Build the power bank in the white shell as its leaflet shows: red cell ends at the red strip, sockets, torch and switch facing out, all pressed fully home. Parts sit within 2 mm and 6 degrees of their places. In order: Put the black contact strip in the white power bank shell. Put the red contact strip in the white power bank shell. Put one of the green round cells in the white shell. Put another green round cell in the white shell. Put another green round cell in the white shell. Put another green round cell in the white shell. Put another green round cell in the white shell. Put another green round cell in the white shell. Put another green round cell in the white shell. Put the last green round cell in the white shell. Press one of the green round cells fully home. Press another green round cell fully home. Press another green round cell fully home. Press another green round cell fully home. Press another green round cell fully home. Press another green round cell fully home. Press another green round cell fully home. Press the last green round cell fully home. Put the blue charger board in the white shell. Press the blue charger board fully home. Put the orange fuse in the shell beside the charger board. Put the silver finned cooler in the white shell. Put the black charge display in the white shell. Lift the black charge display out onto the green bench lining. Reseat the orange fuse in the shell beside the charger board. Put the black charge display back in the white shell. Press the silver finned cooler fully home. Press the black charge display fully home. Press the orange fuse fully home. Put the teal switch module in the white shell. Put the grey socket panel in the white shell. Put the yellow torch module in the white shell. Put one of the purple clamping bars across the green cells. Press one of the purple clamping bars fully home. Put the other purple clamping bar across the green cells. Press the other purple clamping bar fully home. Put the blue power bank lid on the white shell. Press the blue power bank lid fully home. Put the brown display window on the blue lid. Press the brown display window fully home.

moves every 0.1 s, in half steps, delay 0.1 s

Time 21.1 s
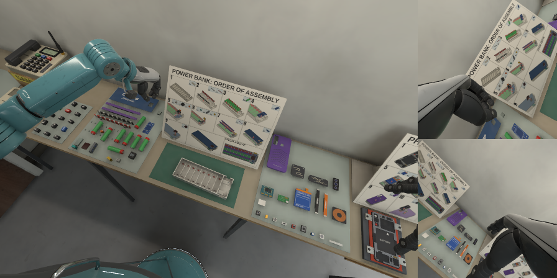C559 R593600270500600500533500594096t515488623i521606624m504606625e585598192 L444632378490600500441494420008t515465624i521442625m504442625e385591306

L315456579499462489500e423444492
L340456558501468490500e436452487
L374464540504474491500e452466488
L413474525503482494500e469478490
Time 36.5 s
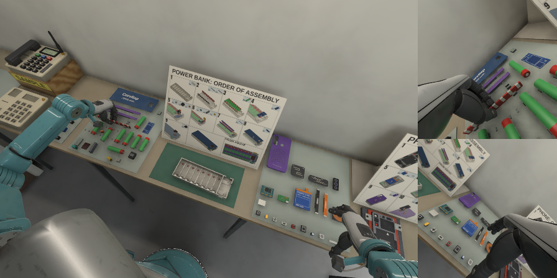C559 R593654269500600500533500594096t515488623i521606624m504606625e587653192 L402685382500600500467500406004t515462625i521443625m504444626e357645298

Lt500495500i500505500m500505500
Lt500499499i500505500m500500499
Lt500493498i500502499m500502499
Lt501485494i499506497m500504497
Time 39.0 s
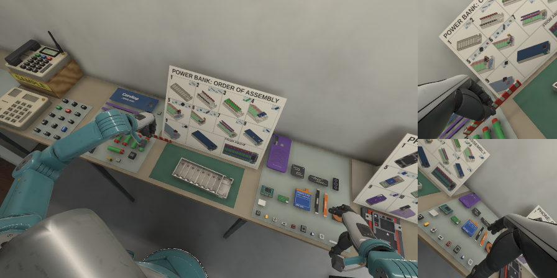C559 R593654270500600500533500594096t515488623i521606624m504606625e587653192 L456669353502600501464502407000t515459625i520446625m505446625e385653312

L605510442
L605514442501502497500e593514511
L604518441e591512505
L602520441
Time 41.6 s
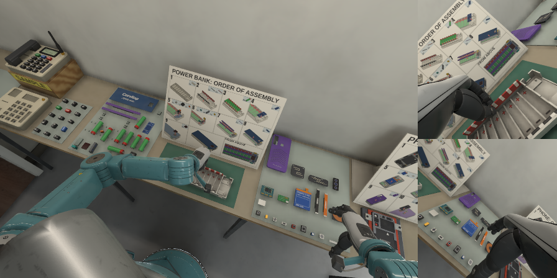C559 R593654269500600500533500594096t515488623i521606624m504606625e587653192 L500681329501600505458505409000t515460625i520446625m505446625e420657313

Lt500501500i500498500m500497501
Lt500501500i500497500m500496501
Lt500506499i500494500m500493501
Li500496500m500493500
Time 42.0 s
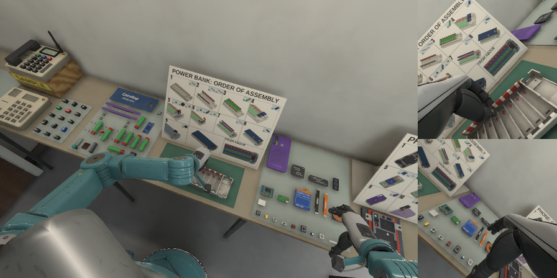C559 R593654270500600500533500594096t515488623i521606624m504606625e587653192 L500681329501600505458504409006t515463625i520442625m505442626e420657313

Lm500497500
Lt500502500m499499500
hold
hold
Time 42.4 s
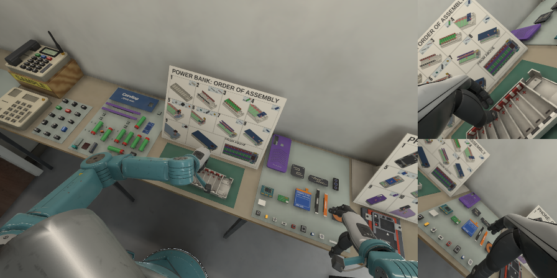C559 R593654270500600500533500594096t515488623i521606624m504606625e587653192 L500681329501600505458505409014t515468624i520440625m504439625e420657313

L498480501500502500500i501500500
L493460504498506501500t500503500i501496500m500497500
L474458514496520502500t500504500i500495500m500496500
L452466524495538503500
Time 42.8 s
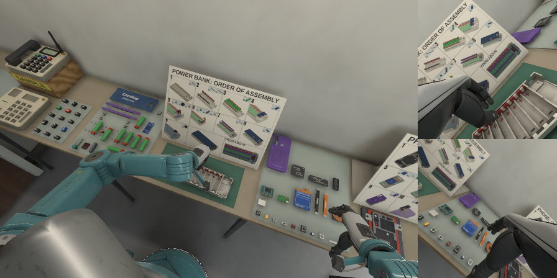C559 R594654269500600500533500594096t515488623i521606624m504606625e587653192 L498675330500600503452503412018t515470624i521437625m504436625e418654315

L427470538492556507500
L409470546489570508500
L402474549490578510500
L402484549491578509500
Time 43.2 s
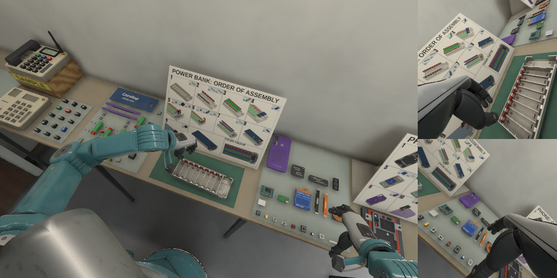C559 R593654270500600500533500594096t515488623i521606624m504606625e587653192 L479669339494600498417494445022t515471624i521435625m504435625e396648318

L402498549492578511500
L401510548495578512500
L401524548498578513500
L406532545499576514500
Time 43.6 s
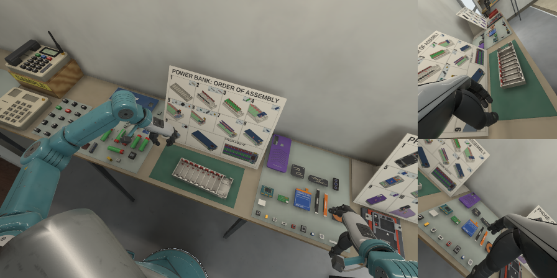C559 R593654269500600500533500594096t515488623i521606624m504606625e587653192 L458671349486599501401486499022t515471624i521435625m504435625e384643317

L422530536500564512500
L444524526500546509500
L469514515501526506500
hold
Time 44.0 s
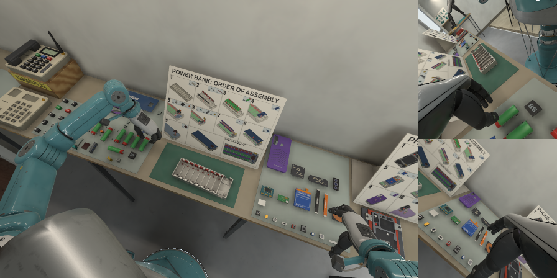C559 R593654270500600500533500594096t515488623i521606624m504606625e587653192 L445676355481598506408480534022t515471624i521435625m504435625e383641317

L500502500
hold
hold
L500500500
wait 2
L487512498502500499500
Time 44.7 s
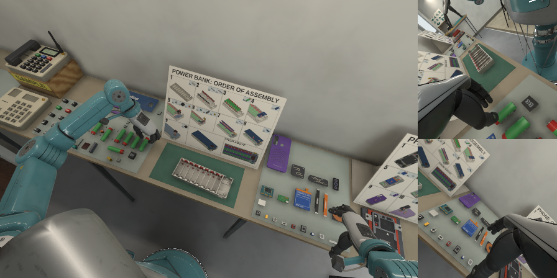C559 R593654270500600500533500594096t515488623i521606624m504606625e587653192 L445676355480598507408479534022t515471624i521435625m504435625e384641317

L477526495
L479534495
L489536497
L497532499
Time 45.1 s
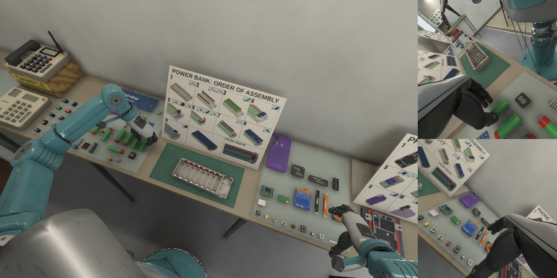C559 R593654270500600500533500594096t515488623i521606624m504606625e587653192 L441682354481598507408479533022t515471624i521435625m504435625e380644314

L499524498
L500512500
hold
Lt500497500i500501501m500503500
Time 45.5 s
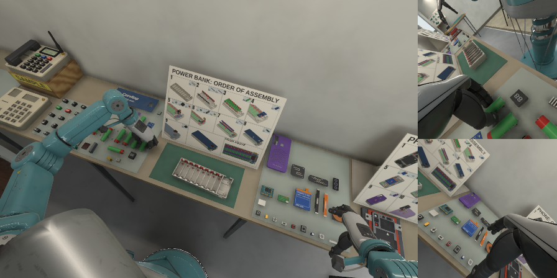C559 R594654269500600500533500594096t515488623i521606624m504606625e587653192 L441685354481598507408480534022t515471624i521435625m504435625e380645314

Lt500495500i500503501m500505500
L498504501i500504500m500505500
Lt500501500i500506500m500505500
Lt500501500i500506500m500501500
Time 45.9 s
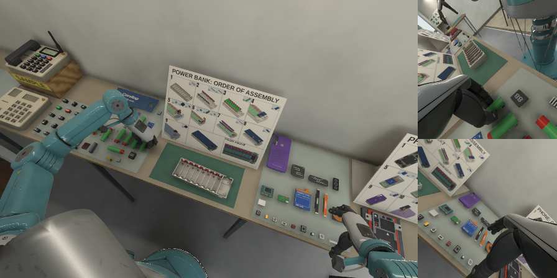C559 R593654269500600500533500594096t515488623i521606624m504606625e587653192 L441685354481598507408480534015t515469625i521439625m504439626e380645314

Lt500499500i500501500
Lt500493499i500501499m500501499
Lt501489497i500503498m500503499
Lt501489497i500505498
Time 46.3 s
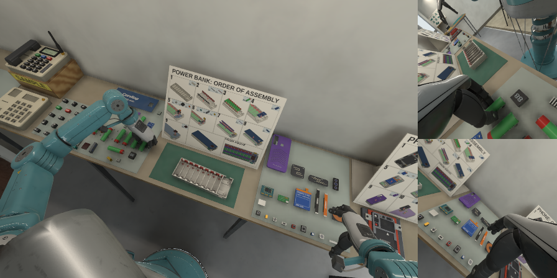C559 R593654269500600500533500594096t515488623i521606624m504606625e587653192 L441685354481598507408480534014t515469624i521440625m504440625e380645314

Lm500504498
hold
hold
L500482500m501504499
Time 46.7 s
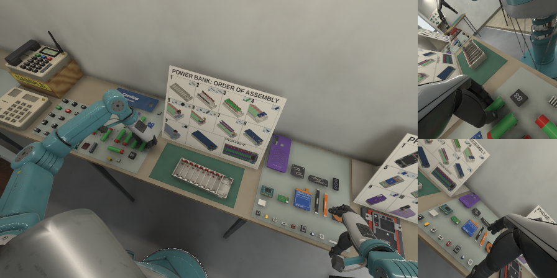C559 R593654269500600500533500594096t515488623i521606624m504606625e587653192 L441685354481598508408479534013t515468624i521440625m504440625e380645314

L502462499
L512452493499500498500
L524458482498500496500
L548466467494500494500
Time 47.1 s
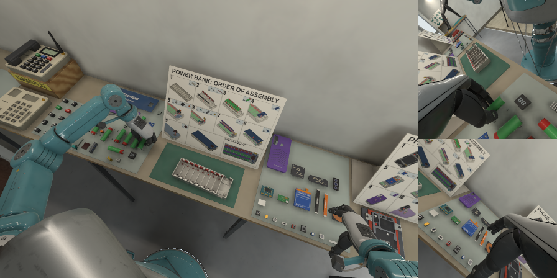C559 R593654269500600500533500594096t515488623i521606624m504606625e587653192 L444677353482598507408481534013t516468624i521440625m504440626e381643315

L570474453491502491500e527500512
L587482443490504490500
L593490437489504488500
L595504436486504487500
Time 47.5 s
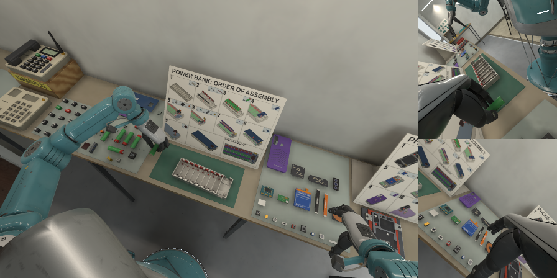C559 R593654270500600500533500594096t515488623i521606624m504606625e587653192 L461673341489599500408490537013t516468624i521440625m504440626e388644318

L592516438487502489500
L575520450490502490500
L553518464493502492500
L528510480
